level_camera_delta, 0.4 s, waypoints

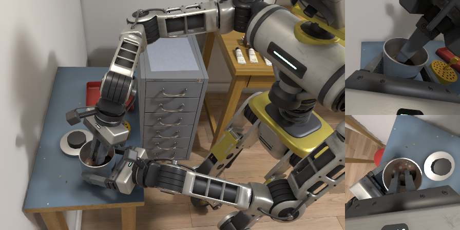R -128 626 443, -24 95 -22, -69 0 73, 14. L -130 651 445, -90 26 35, 36 0 93, 87. Base. Camera 695, 7 71 70, 99 -10 0

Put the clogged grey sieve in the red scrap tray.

R500475500500500500486 L500500500500500500490 B500500500
